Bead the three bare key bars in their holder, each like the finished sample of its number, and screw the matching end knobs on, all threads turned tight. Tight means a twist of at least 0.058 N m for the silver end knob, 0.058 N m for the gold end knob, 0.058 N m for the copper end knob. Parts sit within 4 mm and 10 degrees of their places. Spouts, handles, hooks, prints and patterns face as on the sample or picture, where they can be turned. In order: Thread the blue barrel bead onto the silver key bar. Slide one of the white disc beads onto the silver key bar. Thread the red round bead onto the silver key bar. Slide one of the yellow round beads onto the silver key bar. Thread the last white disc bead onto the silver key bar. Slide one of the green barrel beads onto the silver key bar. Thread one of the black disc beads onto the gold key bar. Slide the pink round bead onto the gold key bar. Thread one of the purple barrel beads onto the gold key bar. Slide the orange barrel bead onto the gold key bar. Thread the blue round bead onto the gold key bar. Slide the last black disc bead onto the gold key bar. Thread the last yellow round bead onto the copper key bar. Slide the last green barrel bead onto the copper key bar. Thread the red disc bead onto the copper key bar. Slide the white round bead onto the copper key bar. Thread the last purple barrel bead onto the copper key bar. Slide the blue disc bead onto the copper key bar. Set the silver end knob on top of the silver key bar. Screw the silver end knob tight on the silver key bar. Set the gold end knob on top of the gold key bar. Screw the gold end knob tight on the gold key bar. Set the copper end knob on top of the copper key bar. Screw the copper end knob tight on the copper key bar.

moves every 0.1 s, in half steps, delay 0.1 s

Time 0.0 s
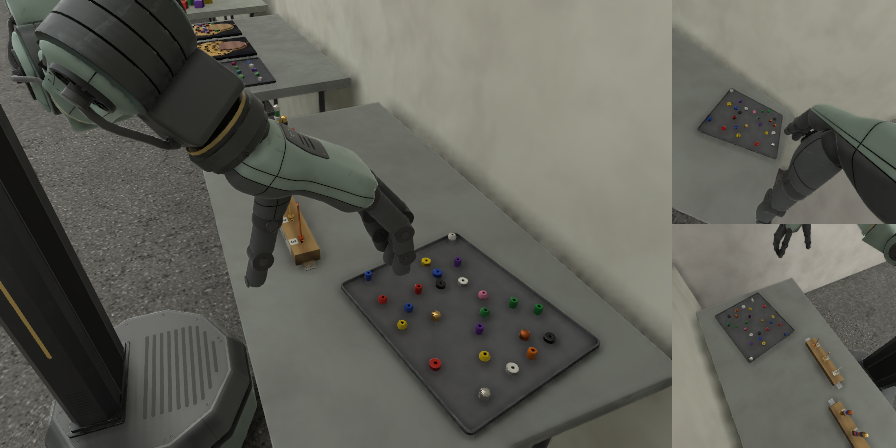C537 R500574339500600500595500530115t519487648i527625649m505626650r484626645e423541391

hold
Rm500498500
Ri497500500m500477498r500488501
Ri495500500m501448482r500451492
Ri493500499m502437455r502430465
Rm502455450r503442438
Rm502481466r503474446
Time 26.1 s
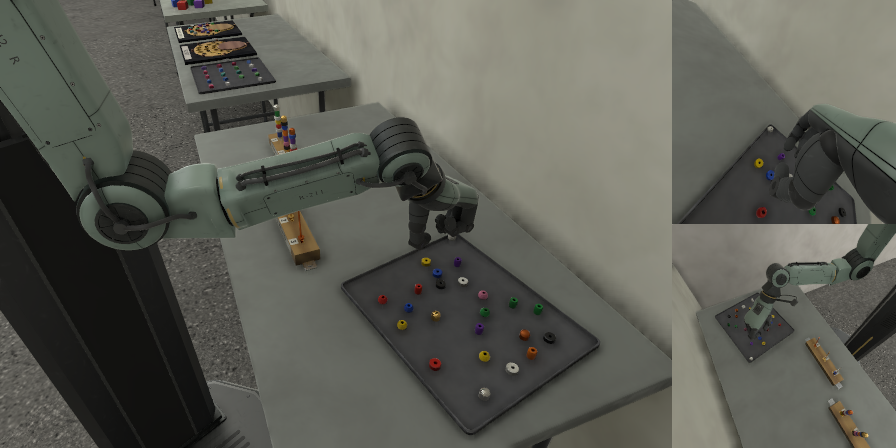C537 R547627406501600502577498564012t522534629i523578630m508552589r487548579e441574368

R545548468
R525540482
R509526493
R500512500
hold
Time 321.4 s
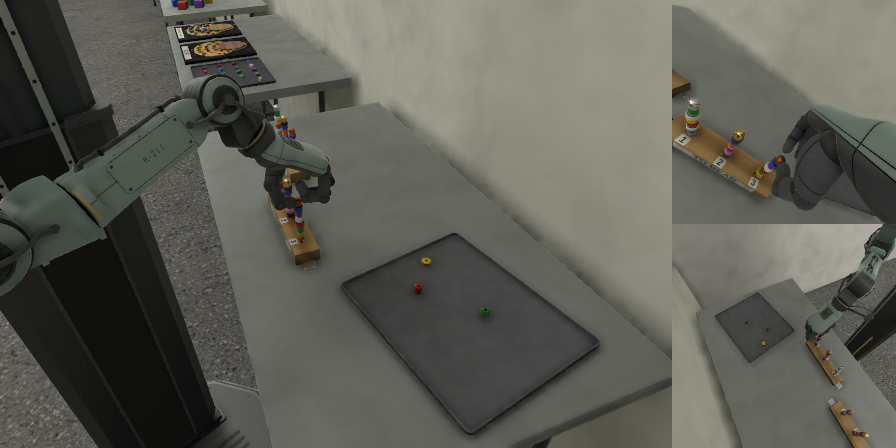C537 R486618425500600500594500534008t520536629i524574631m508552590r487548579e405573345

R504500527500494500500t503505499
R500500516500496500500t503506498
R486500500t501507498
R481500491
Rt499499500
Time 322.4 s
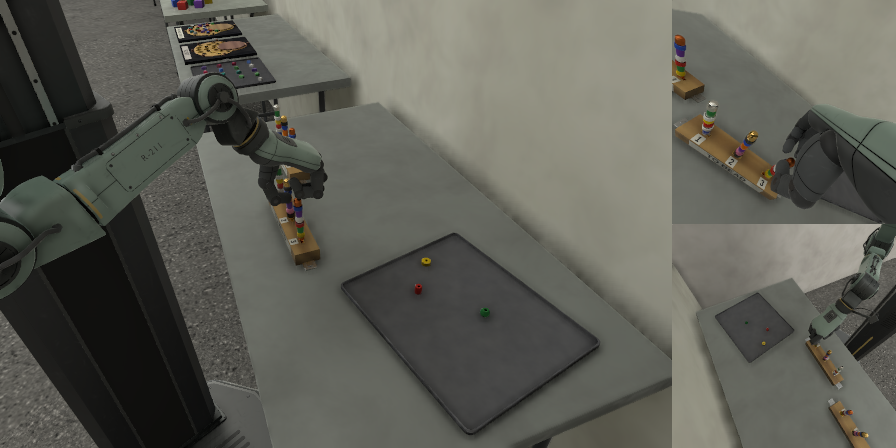C537 R483618428500600500593500538005t523539629i524574631m508552590r487548579e406573344

R478500486500494500500
R490500486500492500500
R508500487500492500500
R515500482500494500500
R514500476500494500500
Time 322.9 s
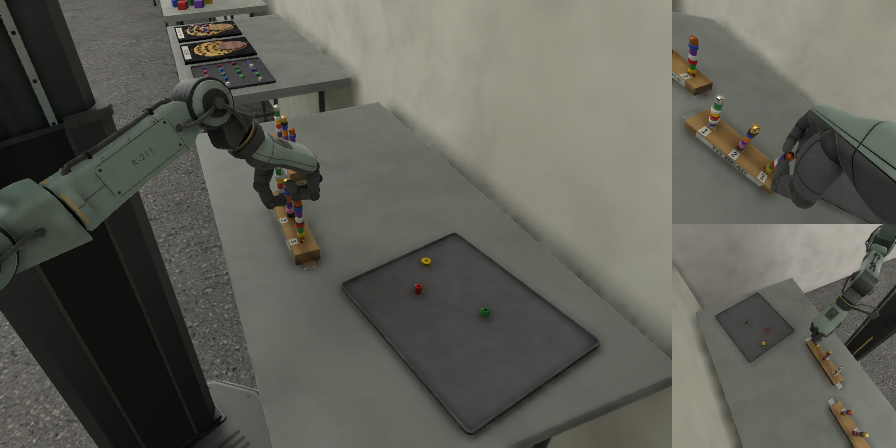C537 R481618426500600500590500544006t523539629i524575631m508552590r487548579e403572341

R507502471500494500500i499498499
R501502478500494500500
R518502501500494500500i500497499
R537502522498494500500i500497499
R525500524498492500500
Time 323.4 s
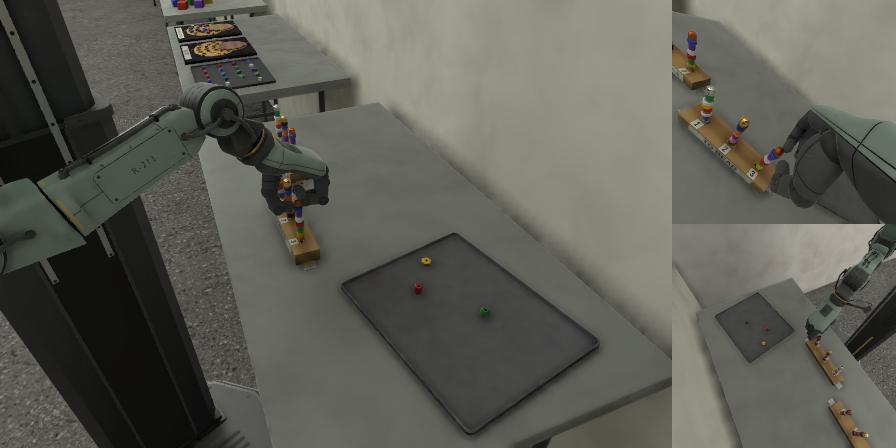C537 R486618422500600500587500549006t523538629i524574631m508552590r487548579e399572343

R498500516500492500500
R485500516502494500500t502504499i500501500
R487500520502494500500t503505498
R494500523500494500500
R497500522500494500500t503506498
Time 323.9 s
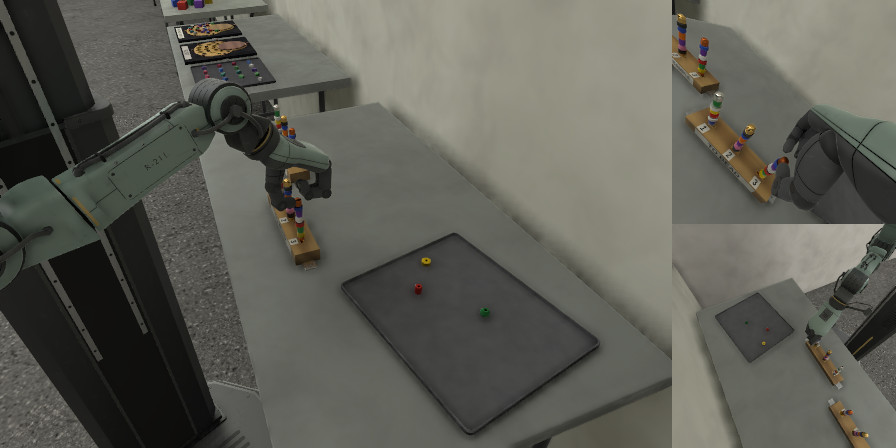C537 R485618427500600500584500555009t521535630i524575631m508552590r487548579e403573346

R482500499500492500500t503507498
R467500477500492500500i500499500
R480500475500494500500t500501500
R504500484500494500500t499498501
R518500487500494500500
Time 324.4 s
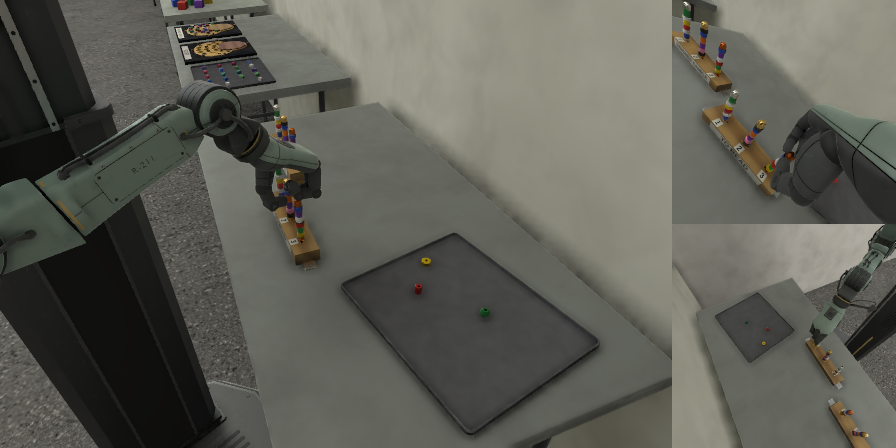C537 R481618425500600500580500560004t524541628i524575631m508552590r487548579e400571342

R519500479500494500500t499498500
R512502476500494500500t499499500
R505502479500494500500i500497499
R516502504500494500500
R530502529500492500500i500497498
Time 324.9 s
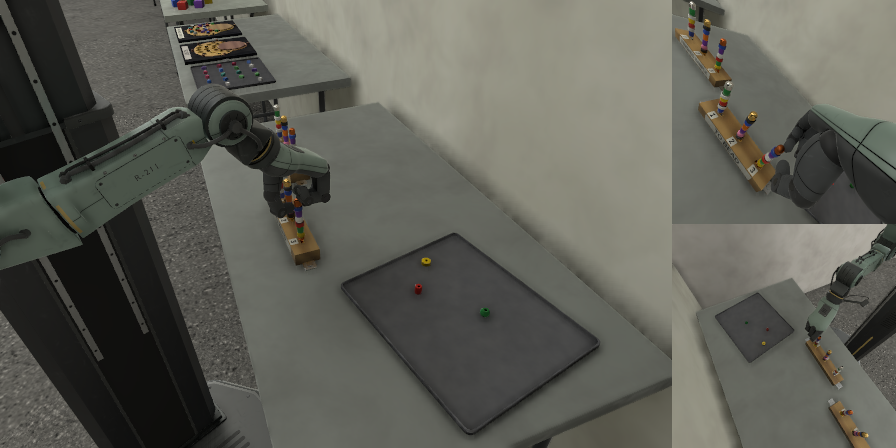C537 R485618421500600500576500565006t522539629i524575631m508552590r487548579e397571346

R520500529500492500500i500499499
R498500514500494502500
R484500512500494500500i500501501
R481500517500494500500t504504499
R487500522500494500500
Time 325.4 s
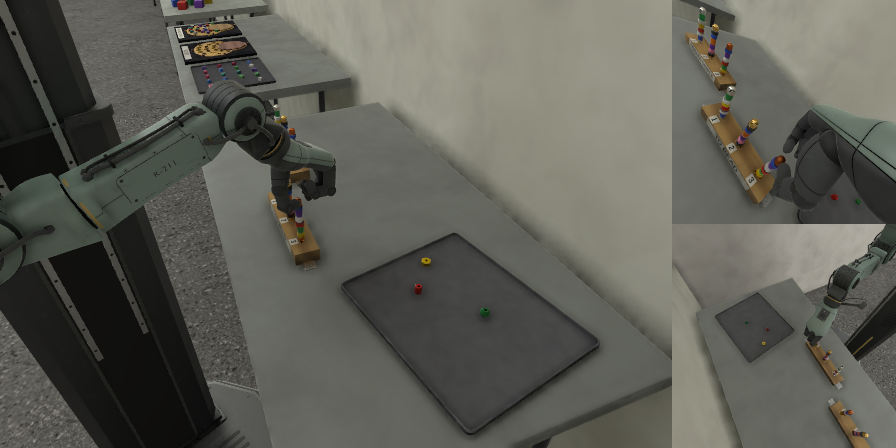C537 R486618426500600500571500570008t519536630i524574630m508552590r487548579e401573349

R491500521500494500500t505505498
R482500497500494500500t503506498
R474500470502492500500t501506498
R484500469502492500500t499501500
R504498484500494500500t498498501
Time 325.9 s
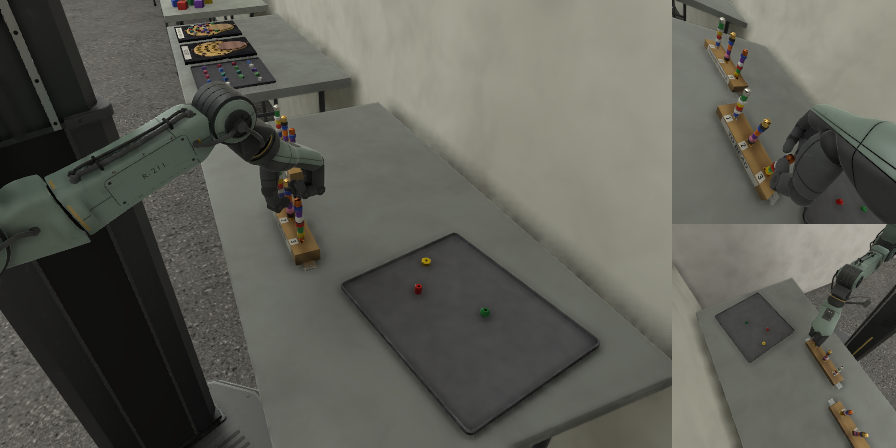C537 R481619425500600500566500575003t524541628i524575631m508552590r487548579e398572346

R520500491498494500500
R526500486500494500500
R517502478500494500500i500496498
R509500479500494500500
R507500497
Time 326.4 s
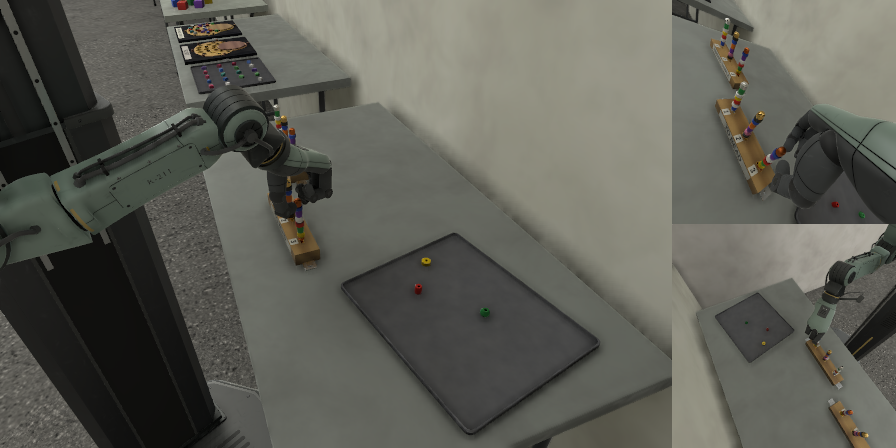C537 R485618422500600500561500579006t522539629i524576631m508552590r487548579e397572350

R512502514i500496499
R512502516
Ri500499500
Ri500501501
R498498498
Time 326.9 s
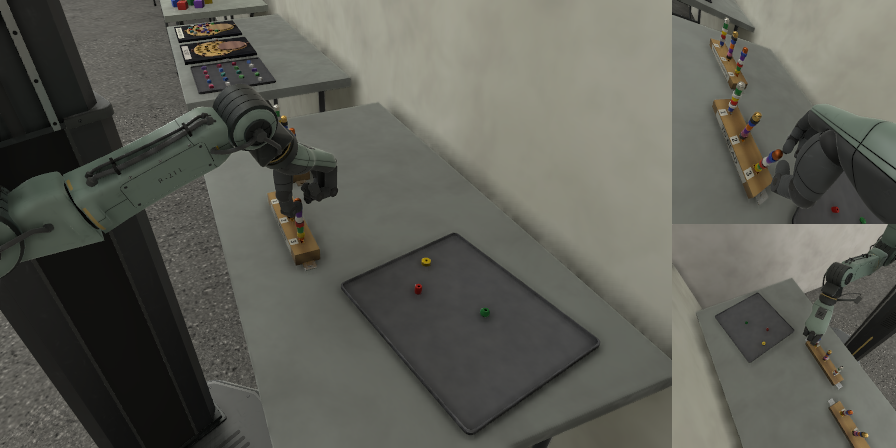C537 R487619424500600500560500580005t522539629i524572630m508552590r487548579e400573352

Ri500502500
hold
R505500507500498500500
R511500518500496500500
R507500521500494500500
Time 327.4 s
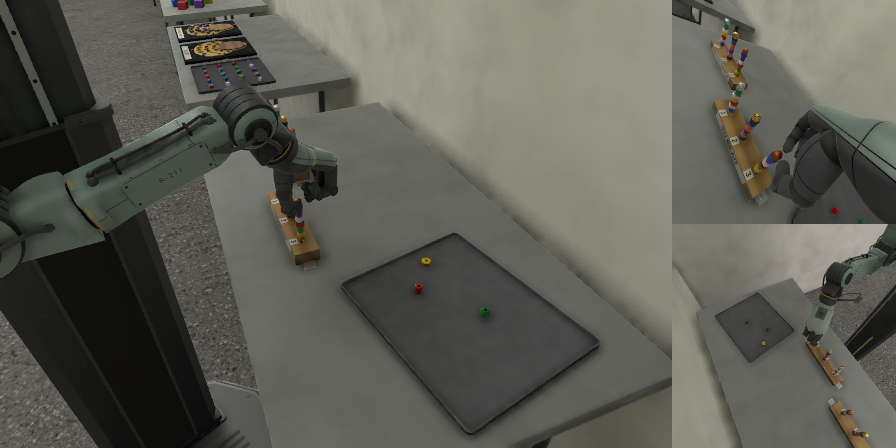C537 R488618424500600500560500580006t522539629i524574630m508552590r487548579e400573352

R492500511500492500500
R483500507500492500500
R478502511500494500500t503503499
R479502517500494500500t504504498
R485500522500494502500t505505498
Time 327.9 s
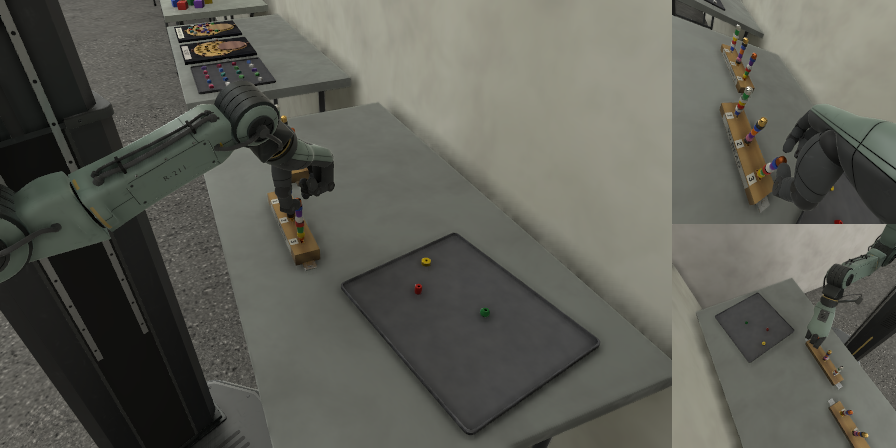C537 R485618427500600500554500584009t520535630i524574630m508552590r487548579e402574352

R487500508500494500500
R481500477500492500500t503506498
R485500463502492500500t501503499
R501500478502494500500t499499500
R515500492500494500500t498498501
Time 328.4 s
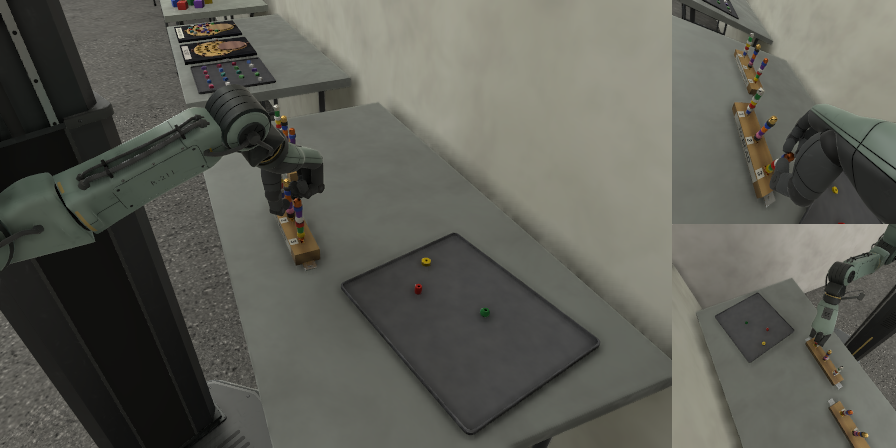C537 R481618424500600501548499588004t525541628i524576631m508552590r487548579e398573350

R523502493498494500500i500498500
R526502488498494500500i499497500
R517502480500494502500i499496499
R513500496500492502500i500496499
R516500531500492500500
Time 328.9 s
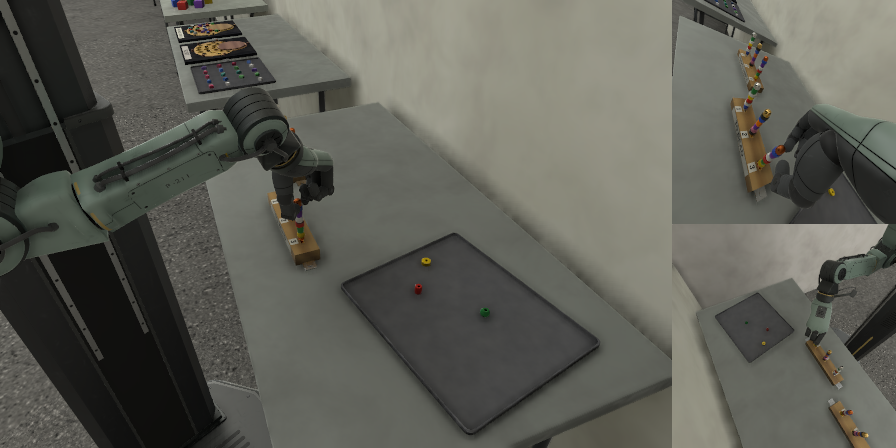C537 R486619422500600500543500590006t523539629i523576631m508552590r487548579e400574355

R512500540500494500500i500497499
R499500522500494500500i500500499
R485500506500494500500i500501500
R477502507500494500500t502504498
R476502513500492500500t503505498
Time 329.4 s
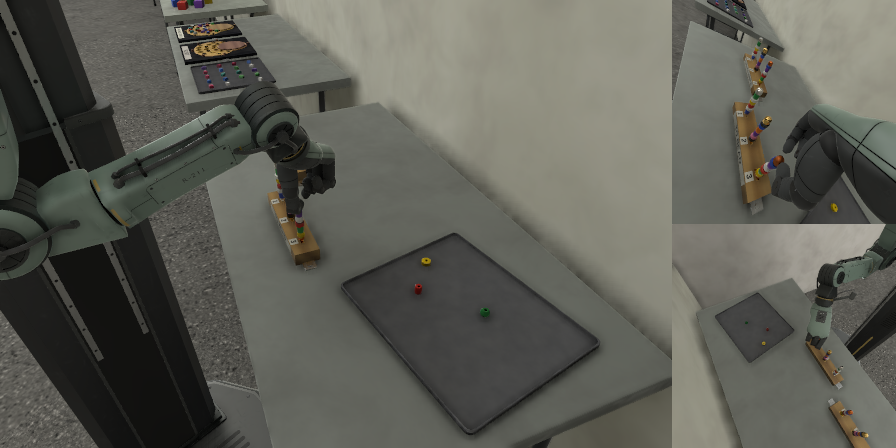C537 R486618427500600500537500593008t520536630i524574630m508552590r487548579e406575356

R481502517500492500500
R485500504500494500500t504506498
R486500474500494500500t503507497
R491502464500494500500t502506498
R505500481500494500500t499500500
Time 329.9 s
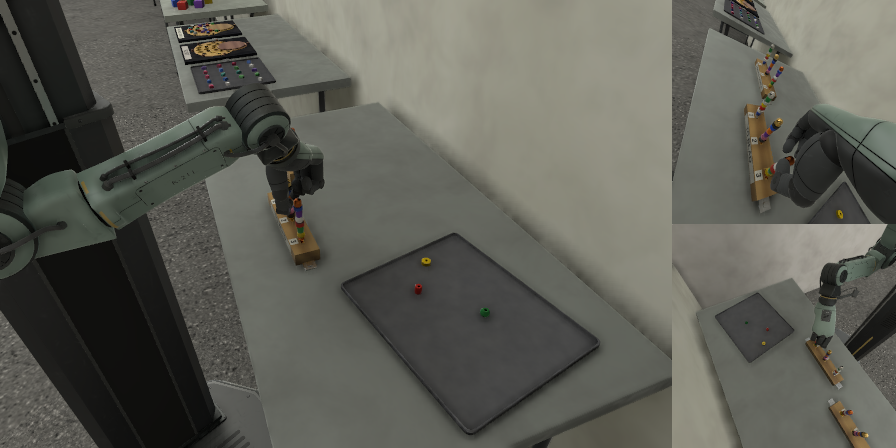C537 R481619425500600500530500595003t524541627i524574631m508552590r487548579e403574355

R517500495500492500500t499498501
R525500496500494500500t499497501
R530500490500494500500t499498501
R529500484500494500500
R518502499500494500500i500496499
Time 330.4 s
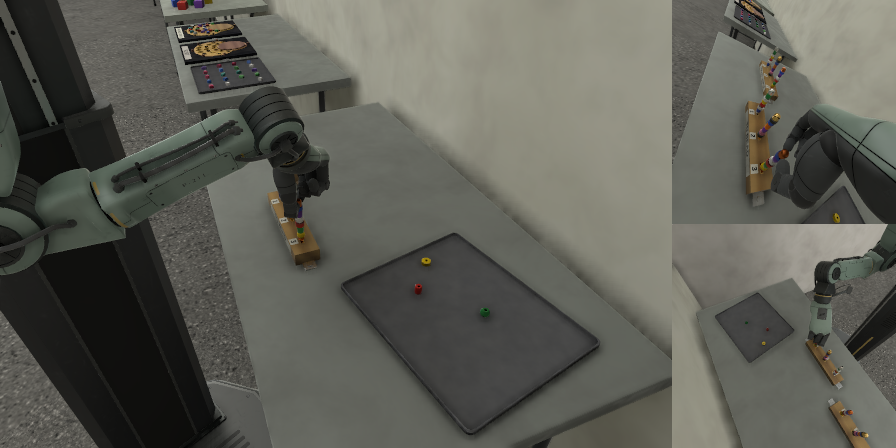C537 R485618423500600500523500597006t522539628i524577631m508552590r487548579e405575358

R511500532498494500500
R502500541498494500500
R491498519500494500500i500501500
R484500502502494500500i500501500
R478502501502494500500t503504499
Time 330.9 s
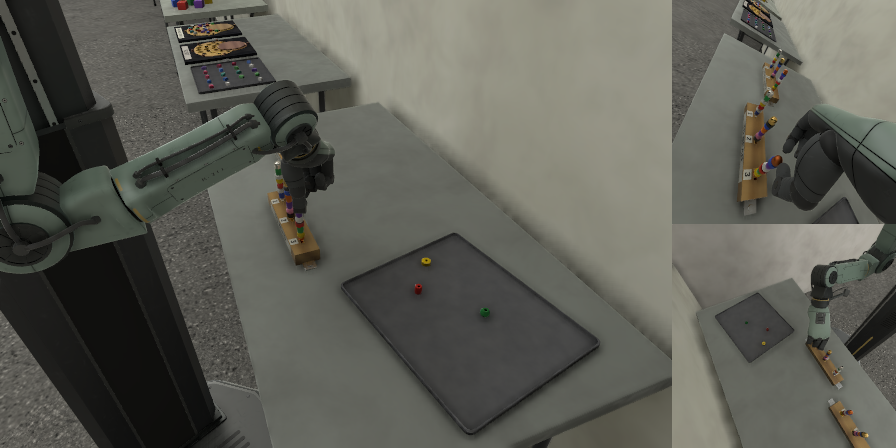C537 R487618428500600499517500598008t519536630i524574631m508552590r487548579e411576359

R475500506500494500500
R474500512500492500500t506505498
R481502507
R489502492t505508497
R502500484
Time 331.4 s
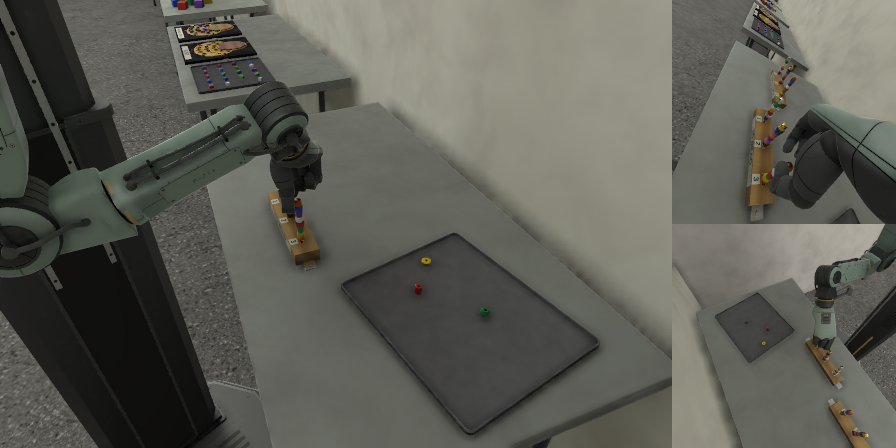C537 R482619428501600500512500599006t524538629i524574631m508552590r487548579e408575358

R518500489t500501500
R521500495t498498501
Rt496497501
R510500502500500500500t494496501
Rt493496501
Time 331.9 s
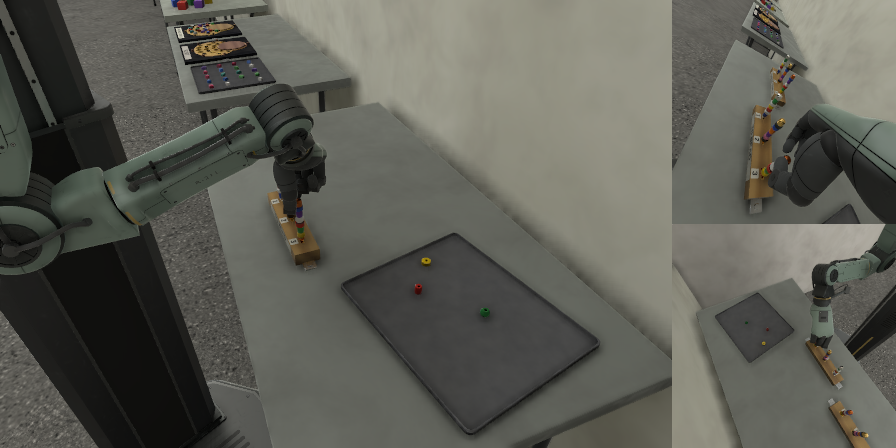C537 R484619426500600500512500599003t527541628i524574631m508552590r487548579e409575359

Rt492497501
Rt492497501
Rt496499500
R498502502500492500500t501501500
R496506501500476500500t503501500
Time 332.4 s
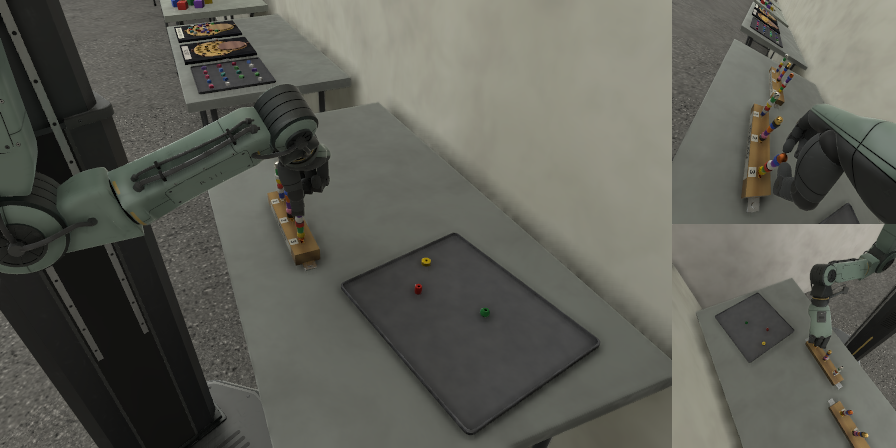C537 R485619426500600500511500599007t518537629i524574631m508552590r487548579e410576359

R498506500500472500500
R502504500500478500500t503501500
R502502500500488500500t502502500
hold
R498498500500498500500
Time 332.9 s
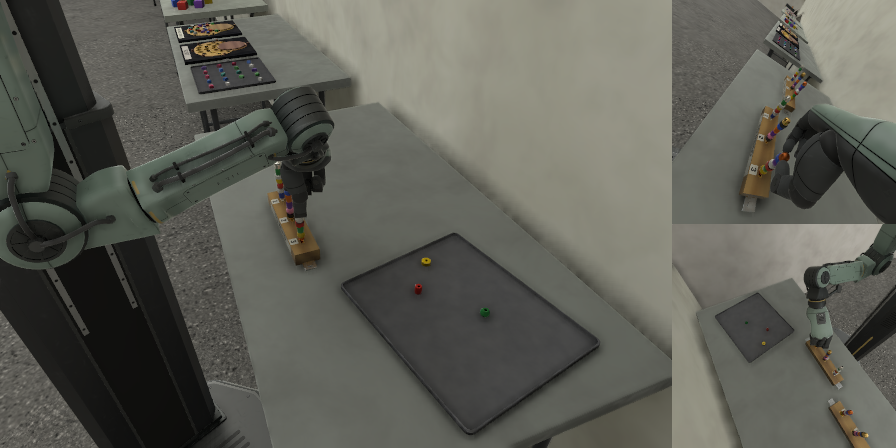C537 R485620426500600500493500600006t523538629i524574631m508552590r487548579e414576362

Rt500500499i500498500
Ri501495500
hold
R500500502i501495500
Ri500495500
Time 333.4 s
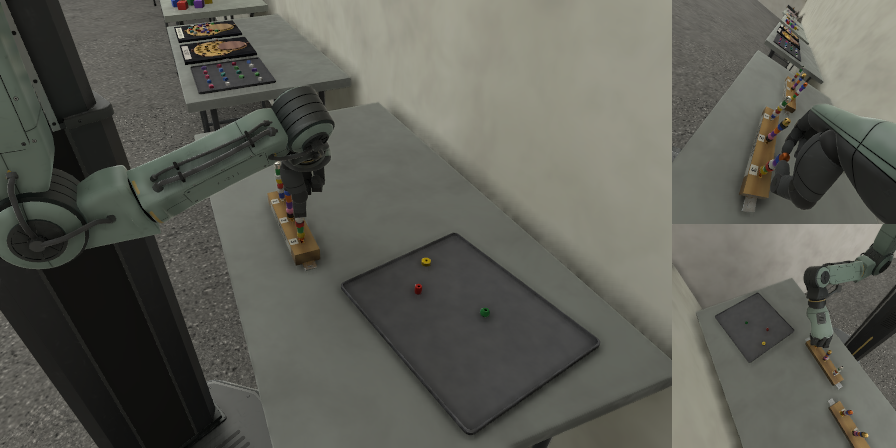C537 R485620426500600500492500600004t523538629i525570631m508552590r487548579e414576362

Rt500504499i500497498m500500499
Rt501512495i501492494m500500497r500501497
Rt502518492i503486491m500500496r500500496
R500500500500504500500t502519491i503484490m500500496
R500506500500516500500t502520490i503482489m500500496r500500497
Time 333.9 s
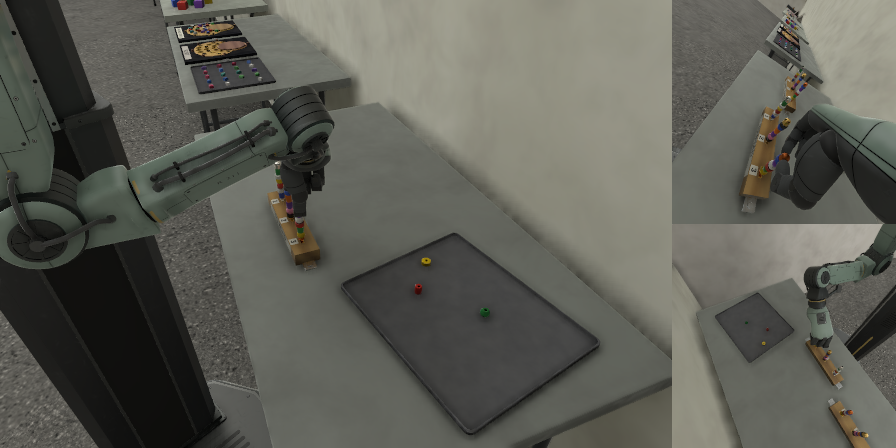C537 R485620426500600500493500600003t523538629i525569631m508552586r487549576e414576362

R500512500500530500500t502520490i502482489m500500496r500500497
R498512498498546500500m500500496r500500497
R498510498498558500500m500500496r500501497
R500510498500564500500t505520490m500500496r500501497
R500508498500560500500
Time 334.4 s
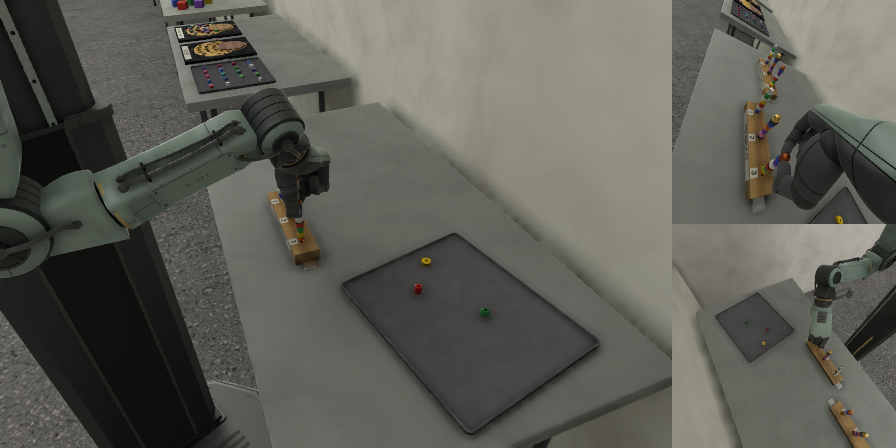C537 R485620426500600500532500595002t520539629i525568630m508553580r487549571e406575357

R498508498500554500500i503483490m500501497r500501497
R498510498500550500500
R498510498498548500500
R496510499498548500500m500501499r499502499
R496510499500548498500
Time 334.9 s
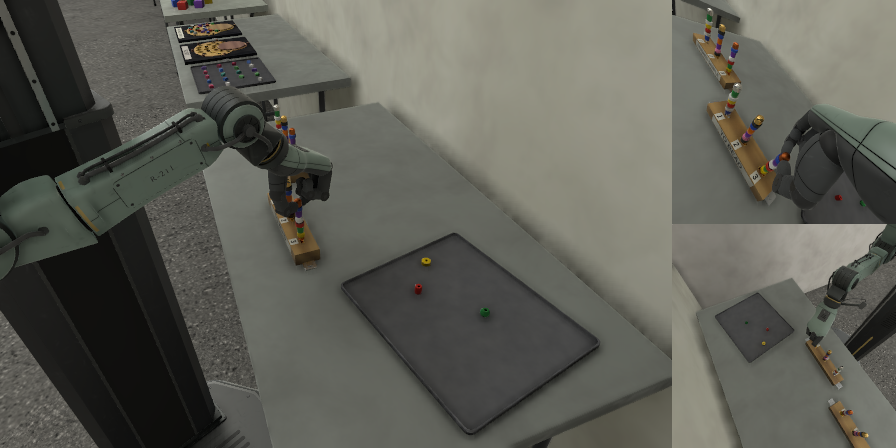C537 R485620425499600500570501572003t521539629i525568630m508554576r487550568e400573349

R496510499500548498500
R496510499498548500500
R498508500498548502500
R498508500498552500500
R496508501498556500500
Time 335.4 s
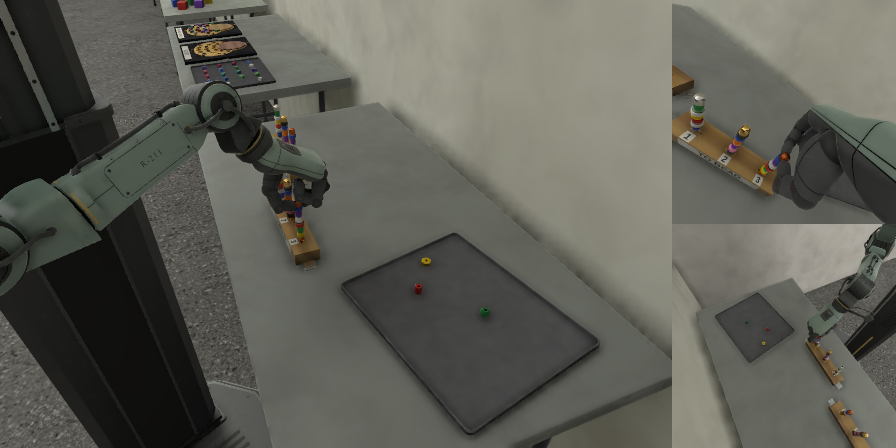C537 R485620425500600501596500529003t520539629i525568630m508554576r486552567e404573344

R496508501498558500500
R498508502498560500500
R496508501498570502500
R496508501498578502500
R497506504498568502500
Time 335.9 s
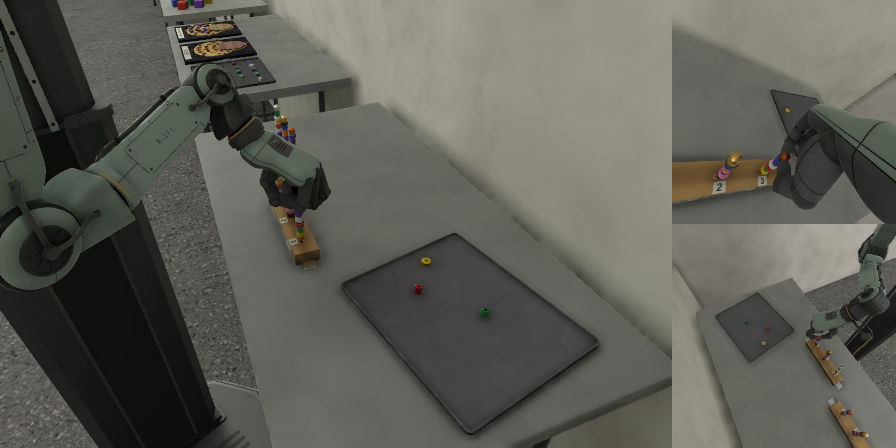C537 R484620424500600501595500470003t520539629i525568630m508554576r486552567e414575351

R497500504498550502500
R497500504498528502500
R499500504t506520489i503483490
R500500502500502500500
R500500502
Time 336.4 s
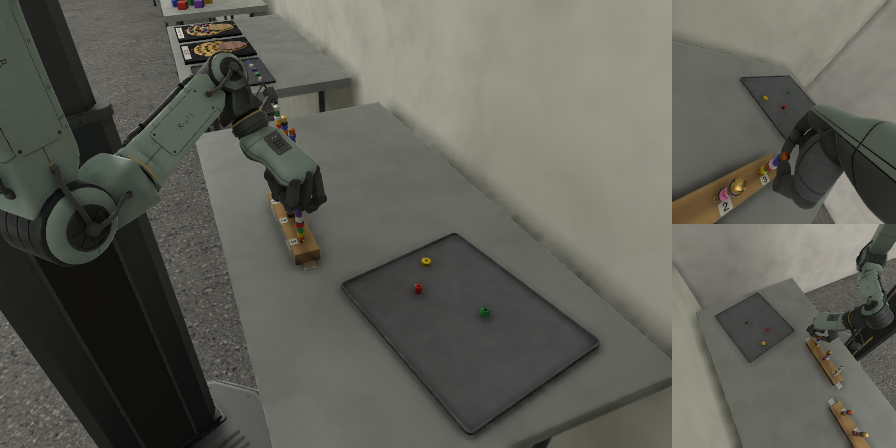C537 R484620424500600500581500442003t521539629i525568631m508554576r486552567e420576362

Rt505518490i503485491
Rt502509496i501493496
Rt499500500i499500500
Rt499499500i499500500
Rt500498500i500501500
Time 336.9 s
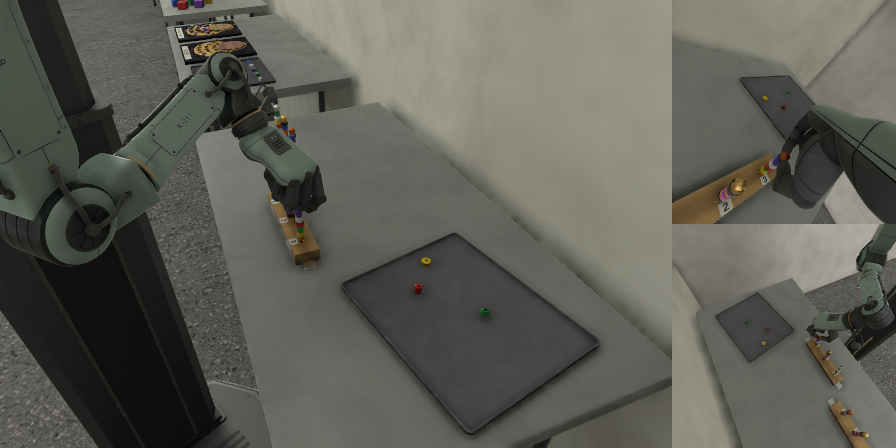C537 R483620424500600500581500441003t521539629i524569631m508554576r486552567e420576362

Ri500501500
Rt500497500i499502500
Ri499503500
Rt500499500
Rt501502500i500502500m500499504r500498504
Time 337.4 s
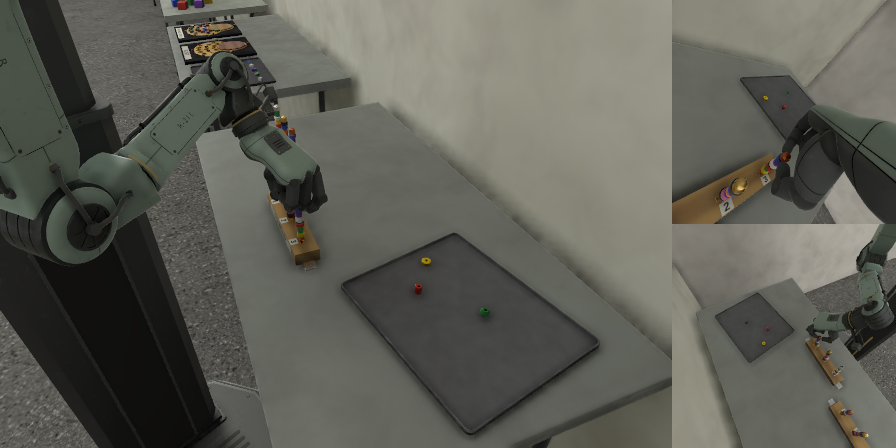C537 R483620425500600500581500442008t521536629i524572631m508554576r486552567e420576362

Rm500499507r500499506
R500498500500488500500i500501499m500500507r500499506
R502498500500472500500t501502499m500500507r501499506
R502498500500452500500m500500503r501498505
R502498498500430500500m500500503r500498505
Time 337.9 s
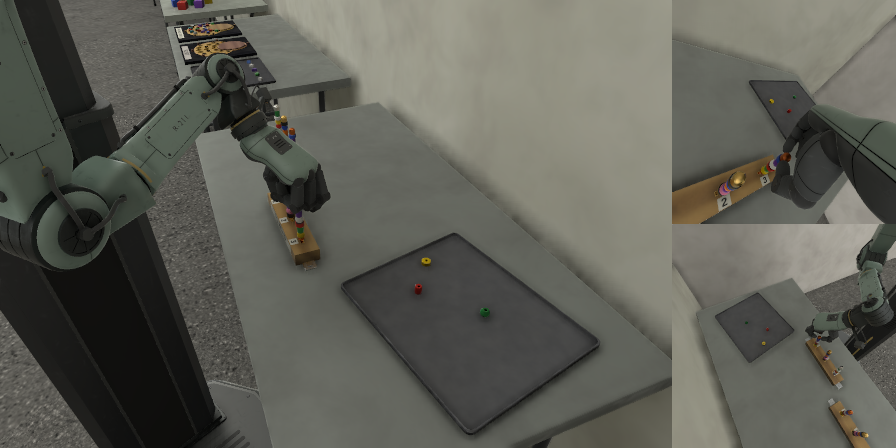C537 R484620425500600500589500454006t522538629i524574630m508553585r486550576e419576359

R502498498500424500500t500501500m500500502
R502498500502430498500m500500502r500500501
R502500500502436498500m500500502
R504500501502440500500m500499502
R504500501502446500500
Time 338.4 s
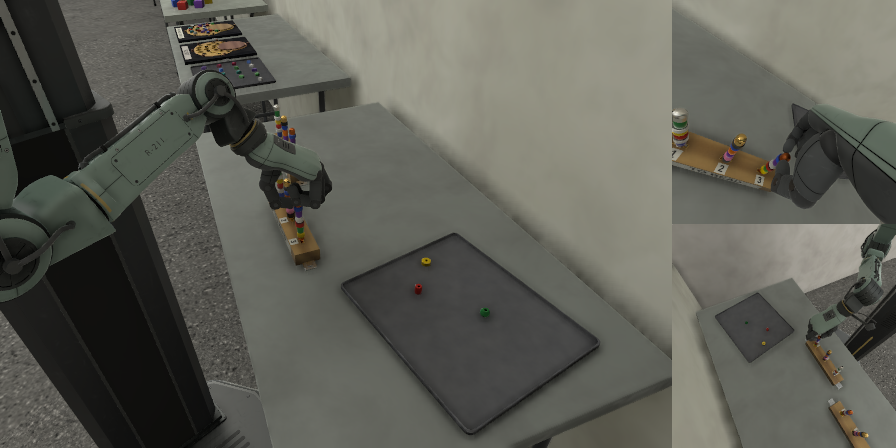C537 R484620425500600499598501518006t522539629i524574630m508553588r487549579e409574345

R502500502502450498500
R502500502502452498500
R502498500502452500500
R502498500502452500500t500502499
R502500502502452500500
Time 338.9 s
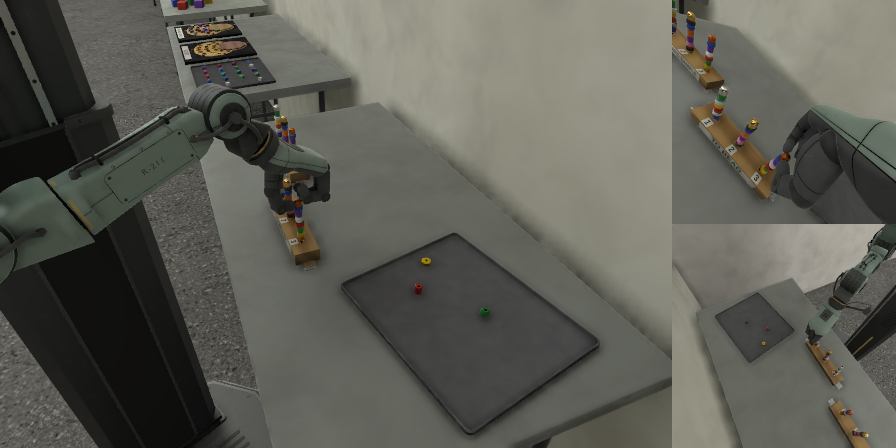C537 R485620425500600500579500561006t522538629i524574630m508552589r487549579e401572345

R502500502500452500500
R502500502500450500500
R502500502500448502500
R502500502500446502500
R501500504500442502500
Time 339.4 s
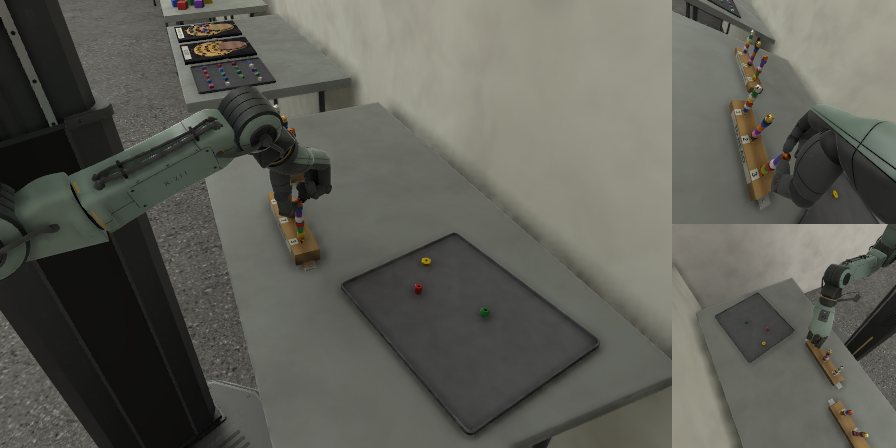C537 R485620426501600499542500591005t522539629i524574630m508552589r487549579e401574353

R501500504500434502500
R501498504500430502500
R502498502500454502500
R502500502500484502500
R500500502
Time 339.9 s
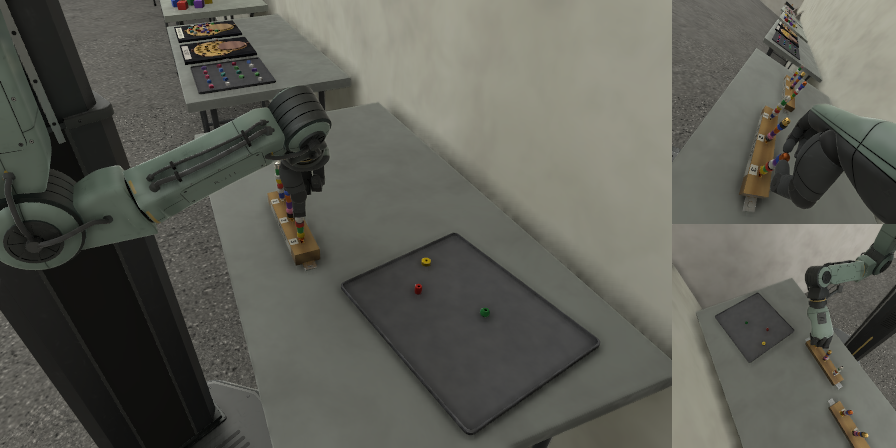C537 R485620426501600500493500600006t523538629i524574630m508552589r487549579e413576361

R500498500500500502500t499500500i500499500m500500501r500500501
Ri501495500
hold
Ri500495500
Ri500495500
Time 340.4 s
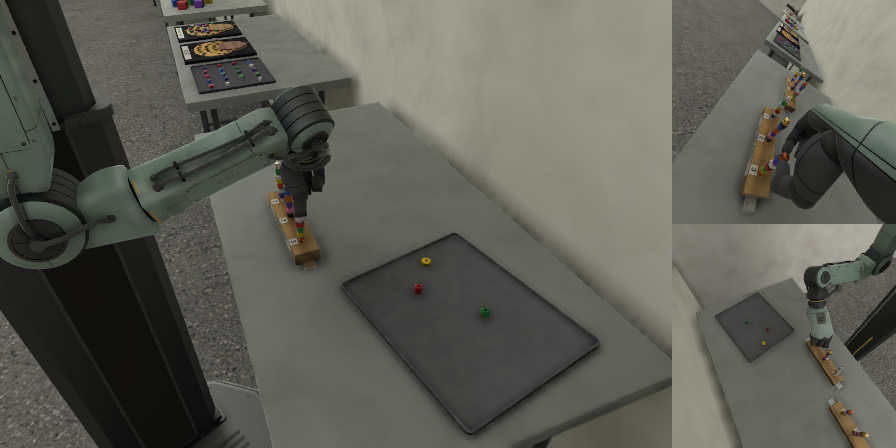C537 R485620426500600500493500600004t522538629i525570630m508552590r487549580e414576362

Rt500503499i500498499
Rt502511495i502492495m500500497r500500497
Rt502518491i503486490m500499496r500500496
Rt502519490i503484490
R500506500500514500500t502520490i503484491m500500496r500500497
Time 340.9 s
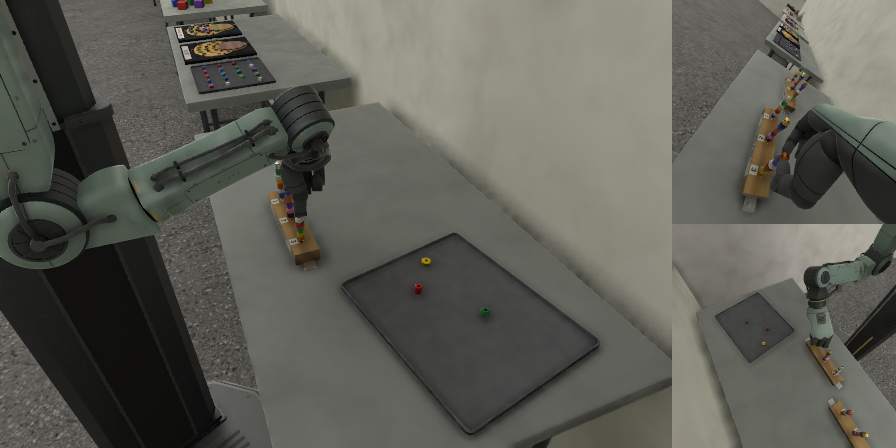C537 R485620426500600500493500600001t522539628i525568629m508552587r487549577e415576362

R500512500500530500500m500500496r500500497
R498512500500546500500t503519491m500500496r500500497
R498512498498558500500m500500496r500501497
R498512498498562500500m500500496r500501497
R498512498500560500500
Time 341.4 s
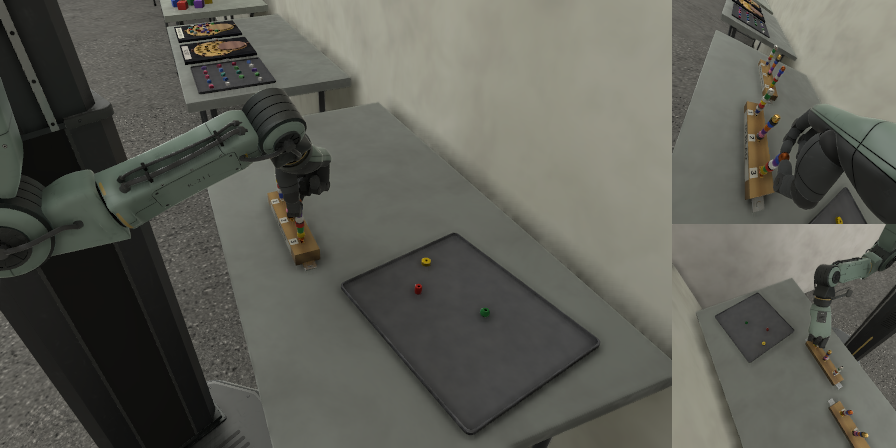C537 R485620426500600500525500597000t520540628i527567629m508552581r487549573e407575358

R498512498500554498500m500501497r500501497
R498512500498550500500
R498512500498550500500
R498512498498550500500t508518492m500502499r500501498
R498512498498548500500
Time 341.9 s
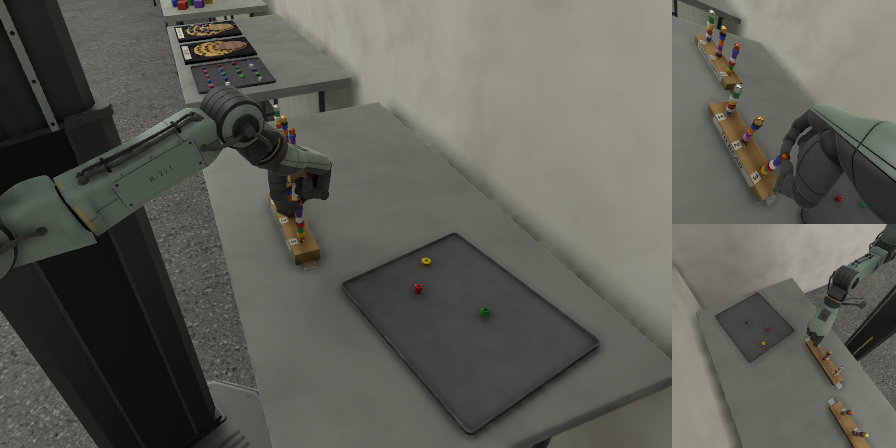C537 R485620425500600500572500569000t518541627i527567629m508553577r487551569e400573348

R498512500498548500500
R498512500498548500500
R498512500498548500500
R498510500498552500500
R498510500498556500500
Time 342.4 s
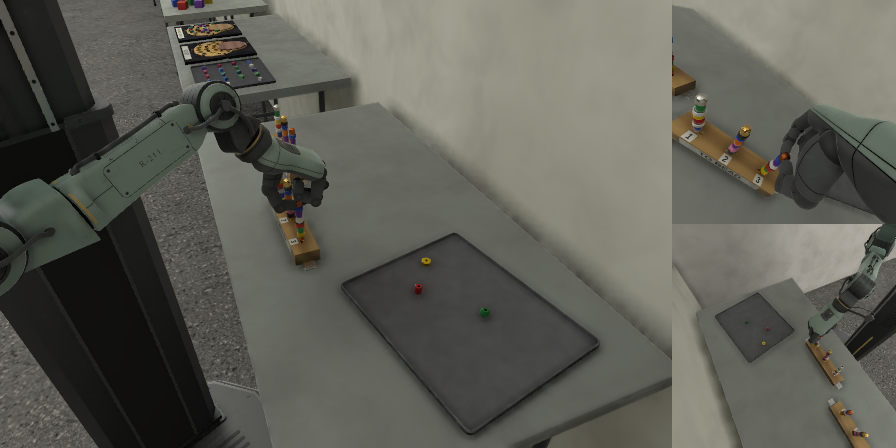C537 R484620425500600501595500530001t518541627i527567629m508554576r487551567e404573343

R498512500498558500500
R498512500498560502500
R498512500498570502500t511518492
R498512500496578501500
R498508502496570501500
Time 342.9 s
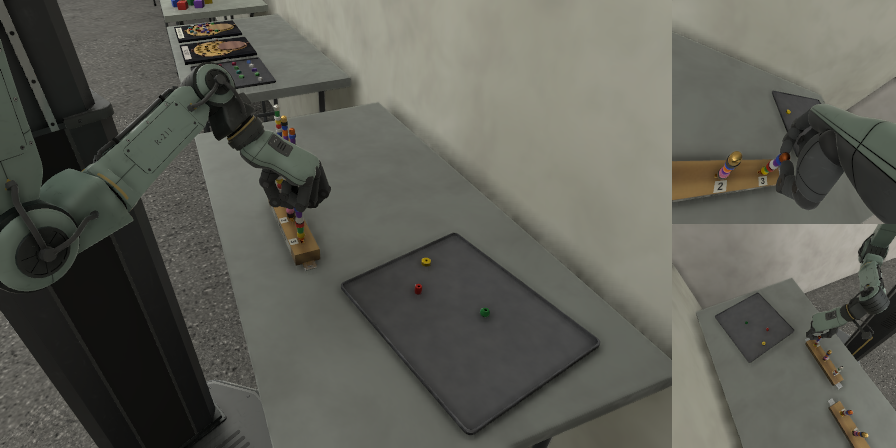C537 R484620424500600502596500472001t517541627i527567629m508554576r487551567e414575350

R498504502498554502500
R500502502498532502500
hold
hold
R500500500500500500500
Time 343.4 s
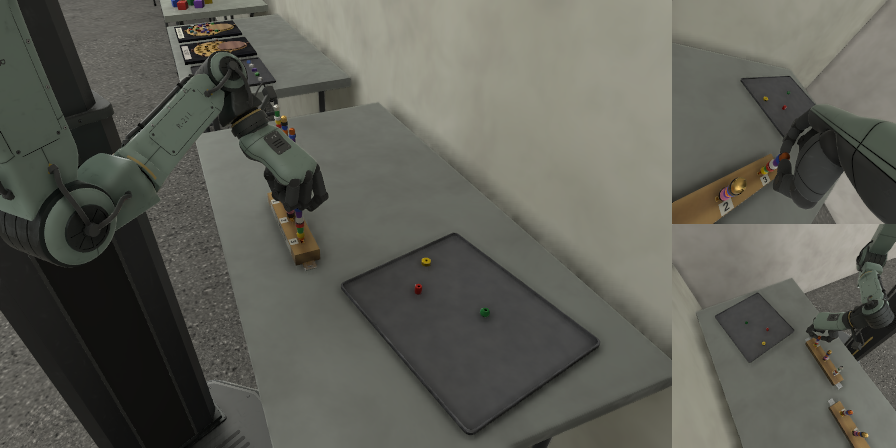C537 R483620425500600501582500442001t521541628i527568630m508554576r487551567e420576361

hold
hold
hold
R500500500500500500500
hold
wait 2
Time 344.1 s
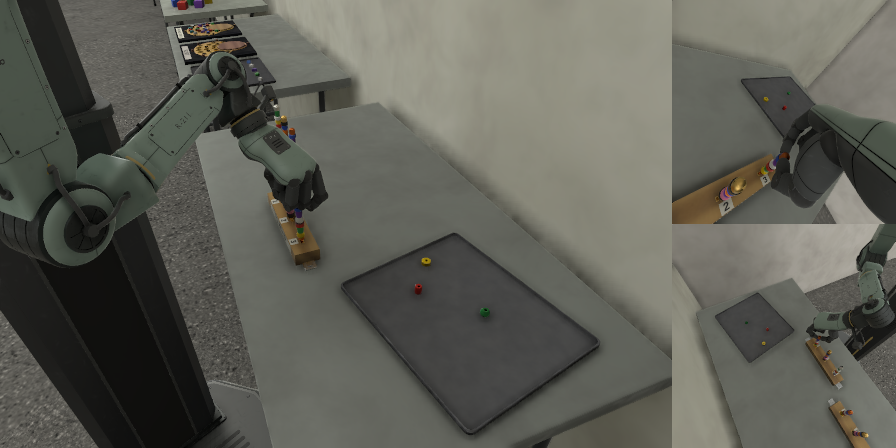C537 R483620425501600501582500442001t523541628i527568630m508554576r487551567e420576361

Rt505516492
Rt502507497i499493496
Rt499500500i500499500
Rt500499500i501501500
Ri500501500
Rt501500500i500501500
Rt500499500i500502500
